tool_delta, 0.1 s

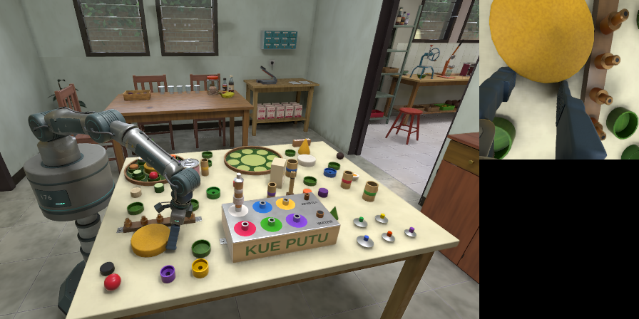R -238 673 729, -27 96 12, -5 -14 99, 70. Base. Camera 694, 1 45 89, 100 -1 0

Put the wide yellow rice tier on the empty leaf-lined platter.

R516498504500500500499 B500500500
